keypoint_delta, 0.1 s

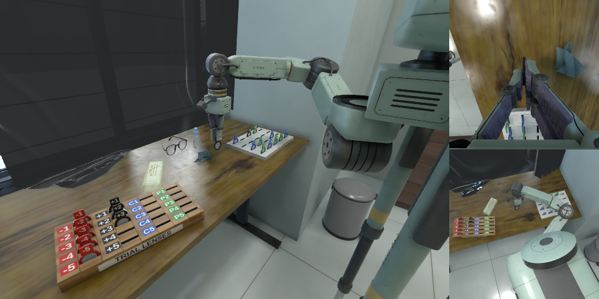R -21 300 720, 1 100 0, -72 0 69, 3. Base. Camera 451, 1 44 90, 100 -2 0

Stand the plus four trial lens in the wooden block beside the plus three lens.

R471500454496500502503500497 B500500500
